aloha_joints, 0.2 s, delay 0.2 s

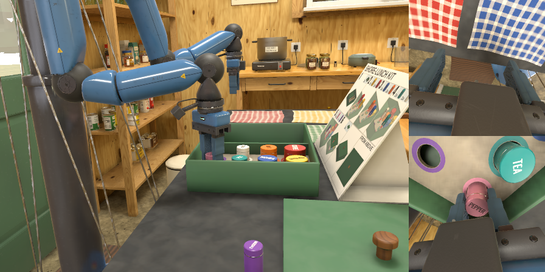R joints -13 -5 104 0 -99 -37, 397 -144 68, 0 0 -100, 76 -65 0, 33. L joints 39 9 104 0 -113 -39, 387 468 156, 0 0 -100, 0 -100 0, 94. Torso joints 778. Base. Camera 550 -953 357, -20 94 -27, 98 19 -5
[0.688, 0.151, 1.824, -0.001, -1.974, -0.688, 1.00, -0.221, -0.088, 1.817, 0.000, -1.729, -0.646, 0.35, 0.778, 0.000, 0.000, 0.000]

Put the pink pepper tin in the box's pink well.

[0.688, 0.151, 1.824, -0.001, -1.974, -0.689, 1.00, -0.221, -0.088, 1.796, 0.000, -1.708, -0.645, 0.48, 0.778, 0.000, 0.000, 0.000]
